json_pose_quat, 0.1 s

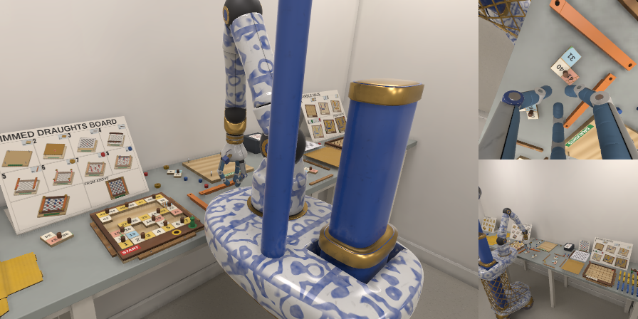R 347 -100 76, 0 0 -100, 100 1 0, 25, tips 0 -20 146, 18 10 147, -18 11 146. Base. Camera -388 562 542, 68 -64 -36, -67 -74 3
{"arm": {"position": [0.347, -0.100, 0.076], "rotation": [0.002, 0.702, 0.712, 0.001], "gripper": 0.025, "thumb": [0.000, -0.020, 0.146], "index": [0.018, 0.010, 0.147], "middle": [-0.018, 0.011, 0.146]}, "base": [0.000, 0.000, 0.000]}

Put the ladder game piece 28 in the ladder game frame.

{"arm": {"position": [0.336, -0.160, 0.074], "rotation": [0.003, 0.713, 0.701, -0.001], "gripper": 0.026, "middle": [-0.018, 0.010, 0.146]}}
